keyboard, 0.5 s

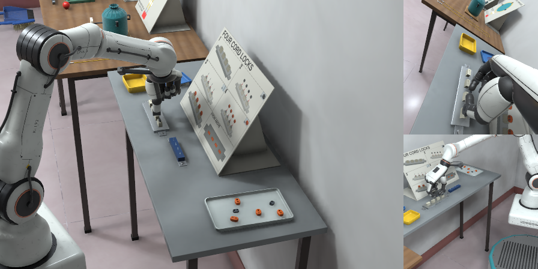R -129 1040 1733, 1 100 -1, -2 1 100, 0, tips 25 51 155, 26 82 157, 9 63 97, -14 58 86, -30 57 78. Base. Camera 1077, 1 55 84, 100 -1 0

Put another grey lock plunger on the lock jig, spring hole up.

> d2 s3 q13 x1
